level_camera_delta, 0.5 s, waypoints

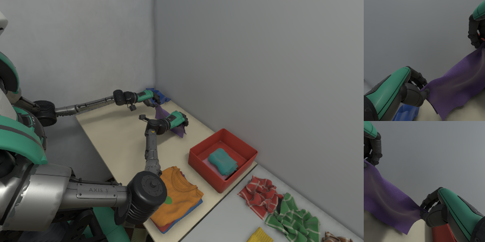R 33 586 692, 39 81 43, 52 -59 62, 3, tips 15 42 122, 20 60 126, 4 61 126, -13 55 122, -28 56 110. L -105 584 848, 49 81 32, -68 59 -45, 2, tips 19 -43 121, 21 -60 125, 4 -59 125, -12 -54 122, -28 -56 109. Base. Camera 707, 5 63 77, 100 -8 0

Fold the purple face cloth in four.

R363571382492500508497t502511495i500489496m500494497r500499500l500500500 L364571380494501510498t498491497i499509497m500504498r500499500l500499500 B500499500
